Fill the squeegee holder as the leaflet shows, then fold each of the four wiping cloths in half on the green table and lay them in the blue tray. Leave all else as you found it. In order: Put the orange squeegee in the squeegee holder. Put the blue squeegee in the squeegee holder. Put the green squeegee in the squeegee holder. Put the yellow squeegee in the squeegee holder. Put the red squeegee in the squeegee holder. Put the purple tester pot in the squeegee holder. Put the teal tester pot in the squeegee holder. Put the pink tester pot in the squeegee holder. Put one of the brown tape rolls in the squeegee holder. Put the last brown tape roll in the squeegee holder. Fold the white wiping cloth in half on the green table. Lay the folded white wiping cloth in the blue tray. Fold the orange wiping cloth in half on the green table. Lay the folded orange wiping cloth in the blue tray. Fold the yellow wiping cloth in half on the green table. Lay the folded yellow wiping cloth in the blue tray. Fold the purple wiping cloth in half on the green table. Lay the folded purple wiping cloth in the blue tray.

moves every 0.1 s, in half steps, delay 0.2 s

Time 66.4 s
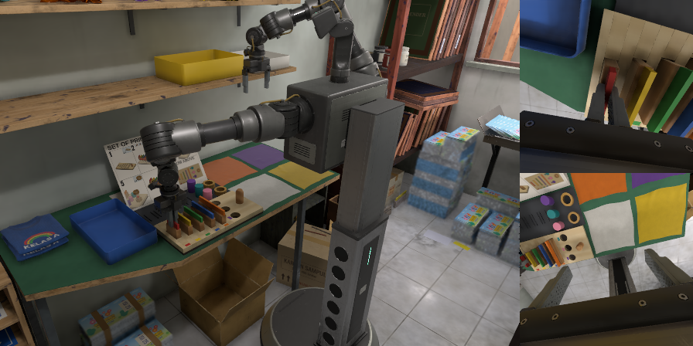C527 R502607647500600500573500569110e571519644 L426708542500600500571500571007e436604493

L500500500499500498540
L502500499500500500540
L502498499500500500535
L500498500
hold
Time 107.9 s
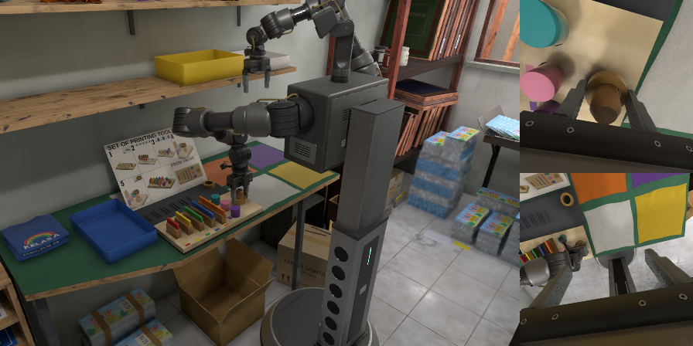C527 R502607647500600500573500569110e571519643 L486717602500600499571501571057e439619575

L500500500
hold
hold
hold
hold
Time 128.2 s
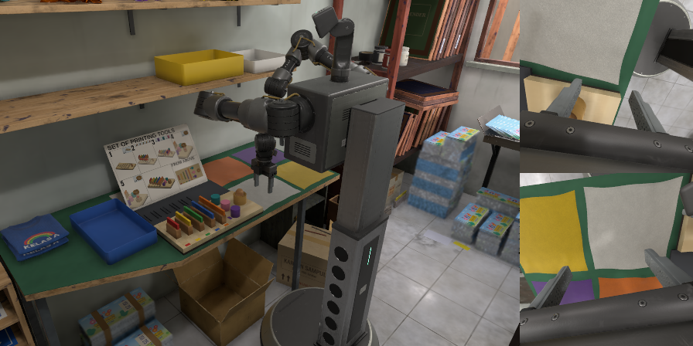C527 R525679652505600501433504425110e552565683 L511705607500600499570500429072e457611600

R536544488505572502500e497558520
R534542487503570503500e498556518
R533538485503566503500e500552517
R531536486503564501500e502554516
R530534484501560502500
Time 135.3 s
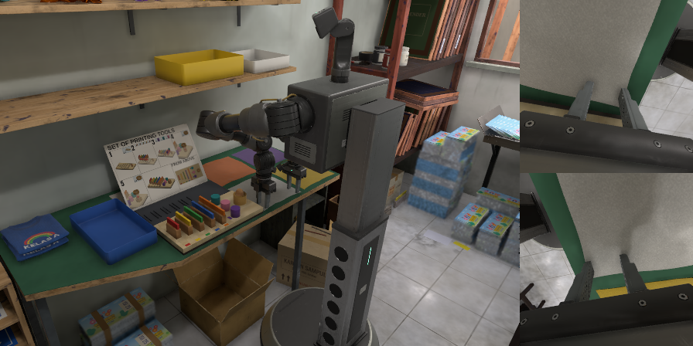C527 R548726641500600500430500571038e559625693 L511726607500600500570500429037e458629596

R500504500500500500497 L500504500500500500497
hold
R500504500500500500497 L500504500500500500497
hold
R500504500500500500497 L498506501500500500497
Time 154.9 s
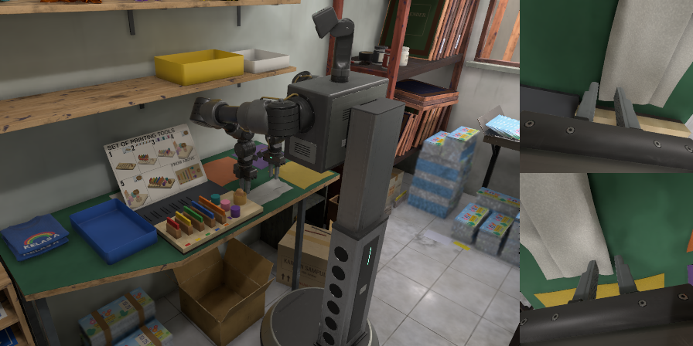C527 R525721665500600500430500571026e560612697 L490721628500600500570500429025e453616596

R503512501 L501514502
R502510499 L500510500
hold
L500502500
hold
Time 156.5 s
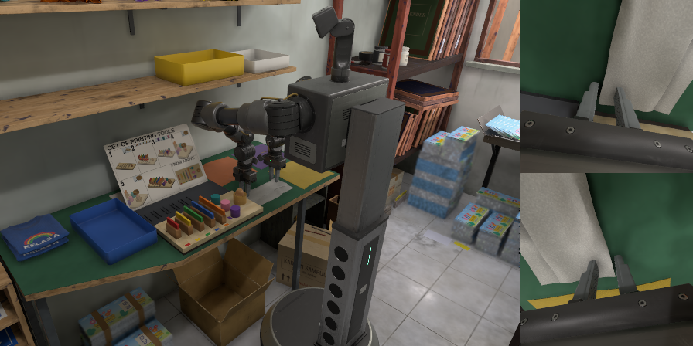C527 R526726665500600500430500571025e561618697 L490725628500600499570500429025e454619596

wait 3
R499504498501500502497 L500504500502500499497
R501504497 L501504497
hold
R500504500500500500497 L500504500500500500497
hold
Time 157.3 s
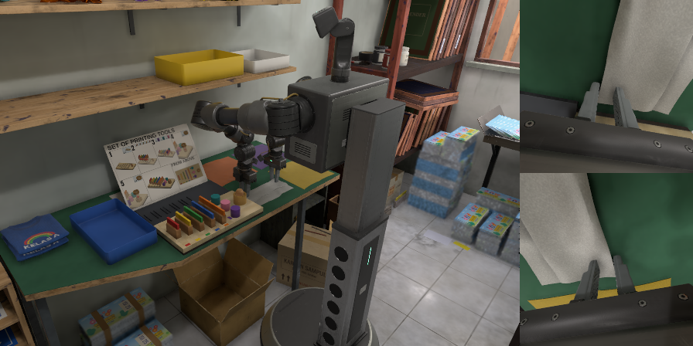C527 R526726665500600500430500571022e561618697 L490725628500600500570500429022e454619596

R498504501500500500497 L498504501500498500497
hold
R498504501500500500497 L498504501500500500497
hold
R500504500500500500497 L500504500501500502497
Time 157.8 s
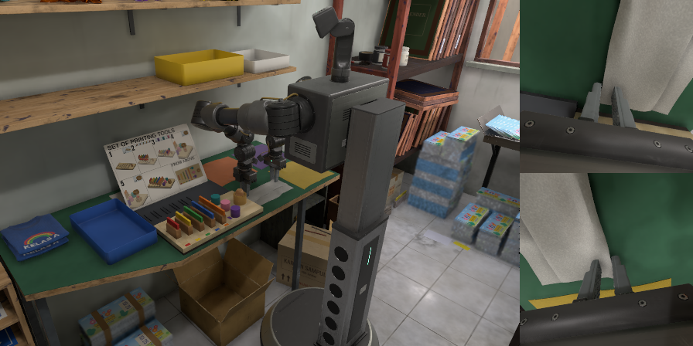C527 R526726665500600500430500571015e561618697 L490725628500600500570500429015e454619596

hold
R502504499500500500497 L499504498500500500497
hold
R503504501500500500497
hold
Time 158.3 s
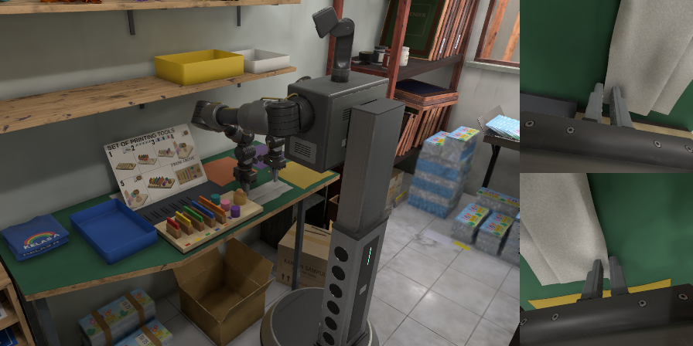C527 R526726665500600500430500571011e561618697 L490725628500600500570500429012e454619596

R499504503500500500497
hold
hold
R499506503501500502500
R499504503
L501504497
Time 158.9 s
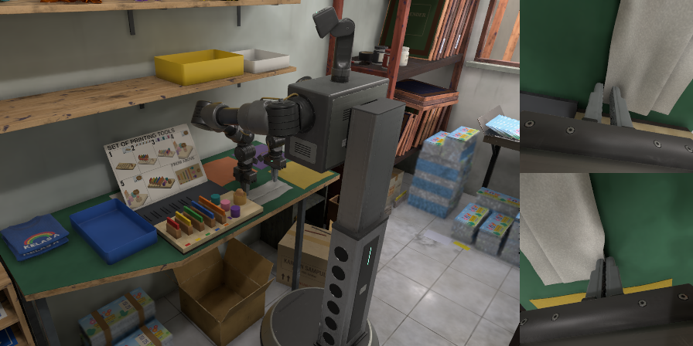C527 R526726664501600499430501571002e561618697 L490725628500600500570500429012e454619596

R501504502
L501506497
L503506497
R502504499 L503504497
L502504495
hold
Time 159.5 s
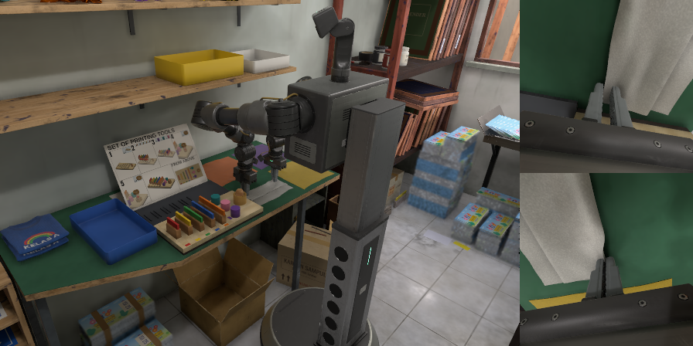C527 R526726664500600500430500571002e562618697 L490725628500600500570500429012e454619596

R504506499 L502504495500500500497
R504504499 L502504495500500500508
L502506495499500498508
R504504499 L501504497500500500497
R506504498 L503504497498500501497
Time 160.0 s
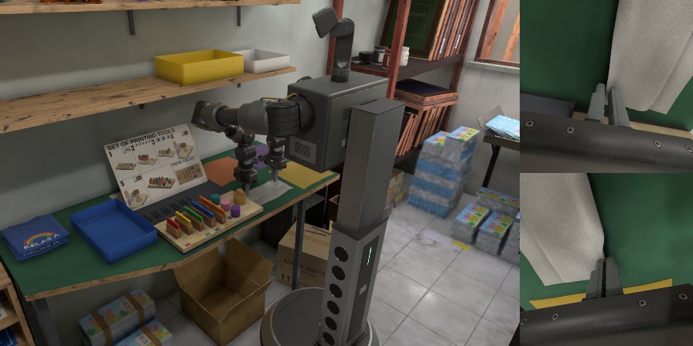C527 R526726664499600500430500571002e562618697 L491725628500600500570500429009e454619596

R505506496 L500504500500500500497
hold
L501504497
R505504496 L501504497500500500508
hold
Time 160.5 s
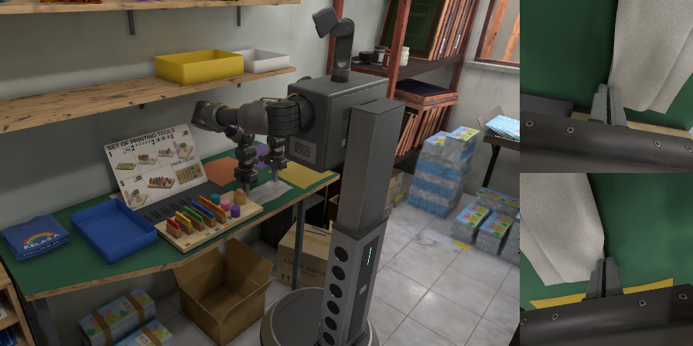C527 R526726664499600500430499571002e562618697 L491725627500600500570500429002e454619596

L501504497
R506506498 L503504497
R507504495
hold
L503504497
R506506498
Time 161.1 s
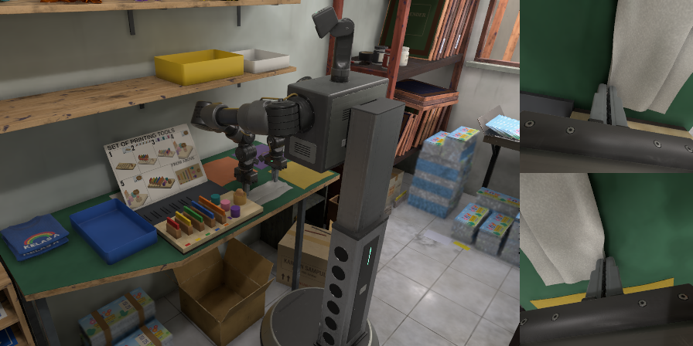C527 R527726664499600500430499571002e562618697 L491725627500600500570500429003e454619596

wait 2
R505500496 L504500494500500500490
R507494495 L504494494
R505486496499500498500 L503486497
R504476499 L502478499499498498500
R503470497 L503470497
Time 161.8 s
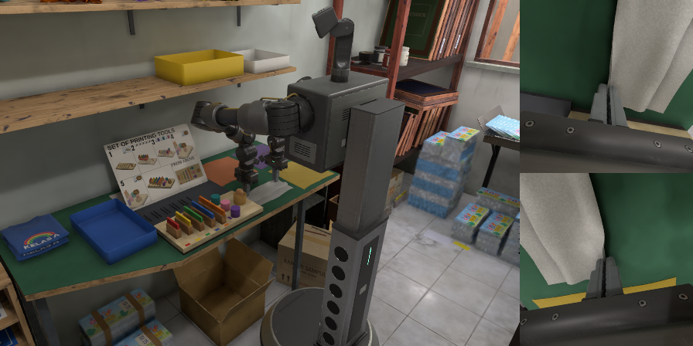C527 R527725663500600500430500571002e562618697 L492725626500600500570500428002e454619596

R505464496 L505464496
R504458494 L505458496
R508452493499498498500 L507454495
R508448493 L509450490498500501500
R510448492 L509448490
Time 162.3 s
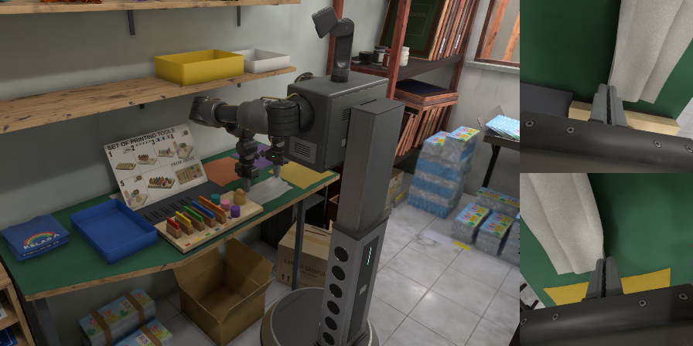C527 R528718662500600500430500571002e562613699 L493717626501600500571500429002e452614595

R509448490e496454501 L509446490
R511448489e496454500 L510446492
R509450490e498460501 L510450492
R508454493 L508456493
R506462493 L506464493
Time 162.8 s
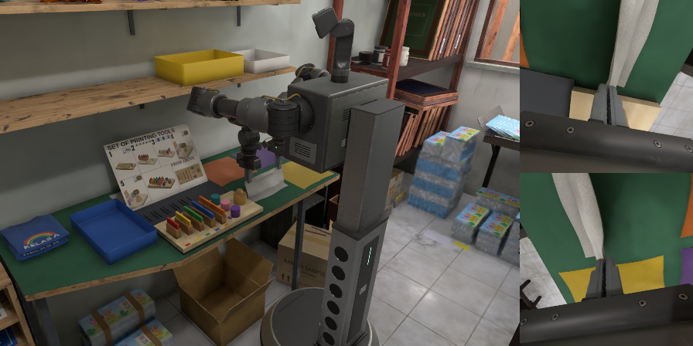C527 R530705660501600500429501571002e563602700 L495704624500600500571500429002e451604595

R505470496 L506468493
R505476496 L505476496
R503482497 L503482497
hold
hold
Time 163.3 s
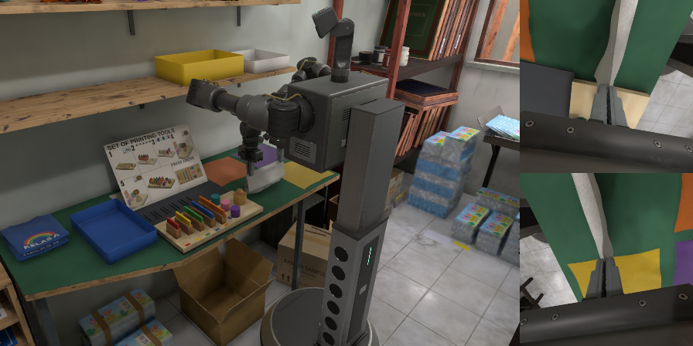C527 R532696659501600499429501571002e563596701 L496695622500600500571500429002e451597595

R500500500 L500500500
hold
hold
hold
hold
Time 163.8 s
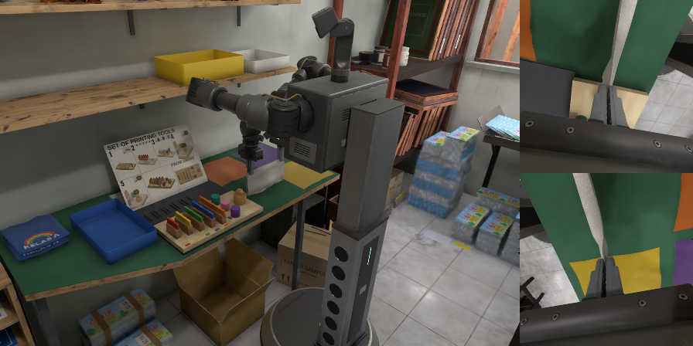C527 R532694658501600499429501571002e564595701 L497694622500600499571499429002e450596595

hold
hold
hold
hold
hold
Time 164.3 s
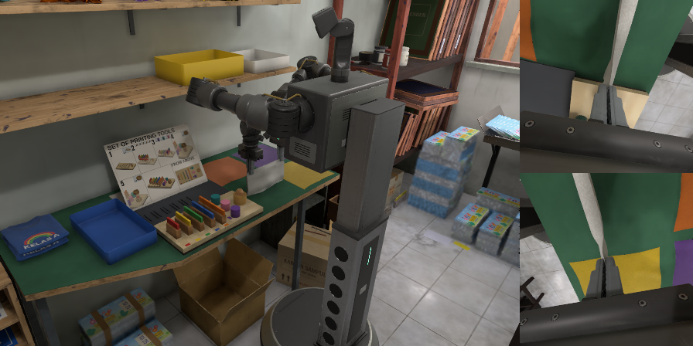C527 R532694658501600499429501571002e564595701 L497694622500600499571499429002e450596595

hold
hold
hold
hold
hold
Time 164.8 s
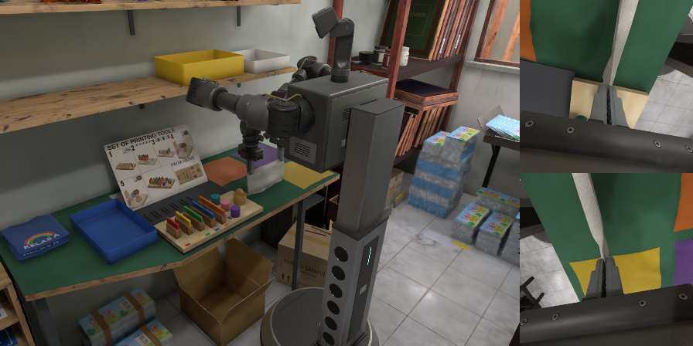C527 R532694658501600499429501571002e564595701 L497694622500600499571499429002e450596595

hold
hold
R497498503 L497500503
R492498507 L492498507
R486498514 L486498514
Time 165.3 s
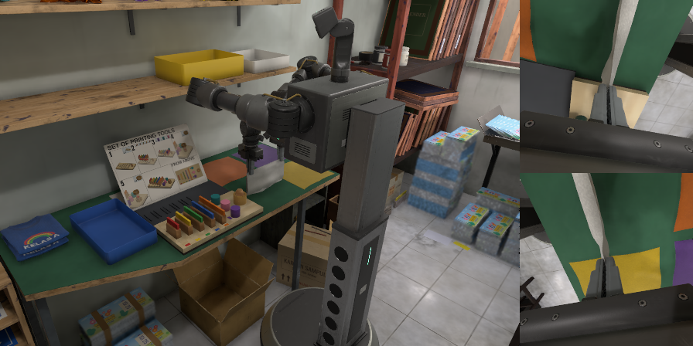C527 R532694658501600499429501571002e564595701 L497694622500600499571499429002e451596595

R481498518 L482498520
R477498524503502501500 L477498524
R473496525 L472496528
R469496529 L469496531
R469498529 L471498531503500501500
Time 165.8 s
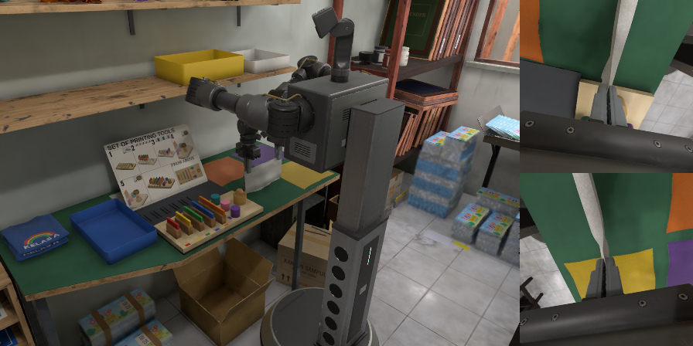C527 R528694662501600500429501571002e564594701 L493694626500600499571499429002e450596594

R480506521 L480506521
R492516507 L492516507
R508526493 L508526493
R517530483 L519532482
R523534476e498524501 L523534476e507522508
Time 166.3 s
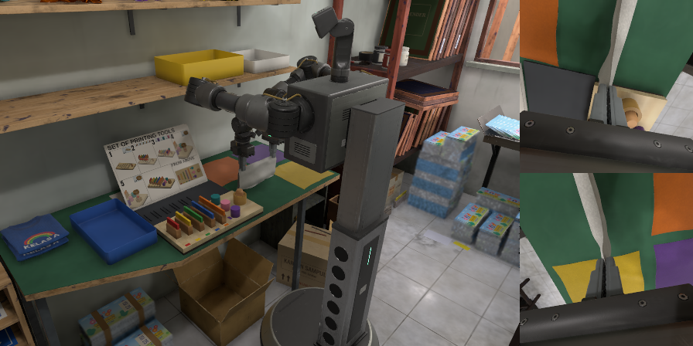C527 R523695668501600500430500571002e563595700 L487695631500600500571500429002e450596594

R525534475e494522496 L525532475
R527532475 L527530475
R527532475 L527532475
R526532473 L526534473
R527532475 L525532475
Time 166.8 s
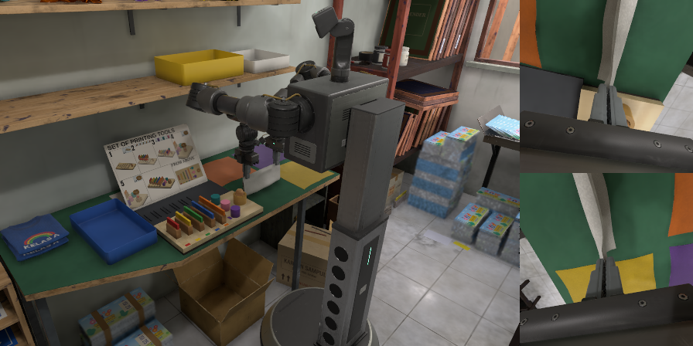C527 R528703662500600501430500571002e562601700 L493703626500600500571501429002e451602595

R525532475 L525532475
R525534475 L525532475
R525534475 L525534475
R525534475 L525534475
R525532475 L525534475
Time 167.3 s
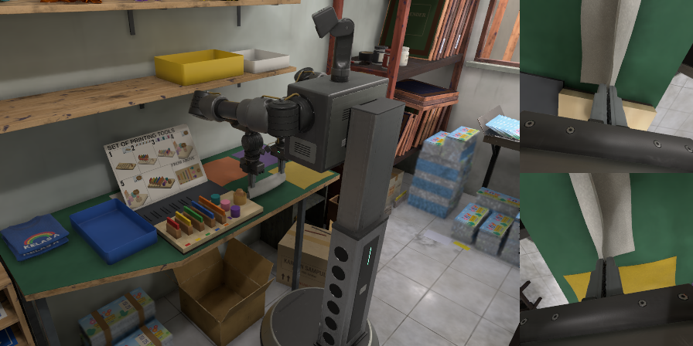C527 R534711656500600501430500571002e562609699 L499711620500600500571500429002e453610596

R523532476 L524532478
R522528479 L522528479
R521528481 L521526481
R518524485 L519522482
R516520485 L516520485
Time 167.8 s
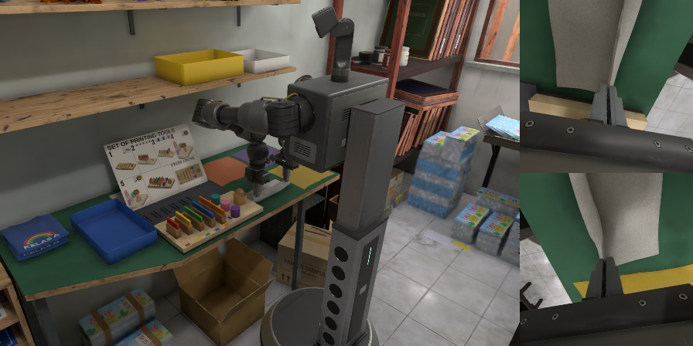C527 R540719650500600500430500571002e561617697 L505719614500600500571500429002e455618597

R512516487e495512493 L514516486
R512512487 L511514489
R510510492 L509512490
R507512495500500500490 L505512491
hold
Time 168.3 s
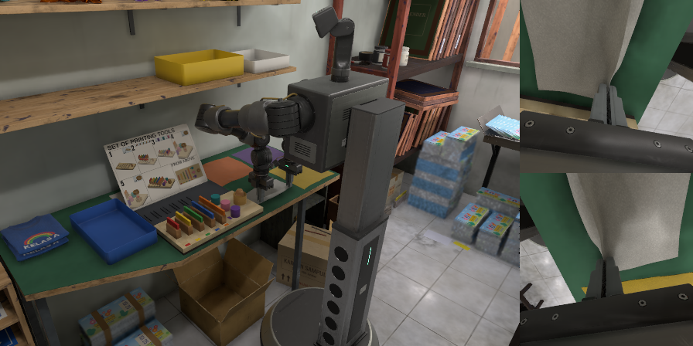C527 R543723646500600501430500571002e561621695 L509723611500600501571501429002e457623598

hold
hold
hold
hold
hold
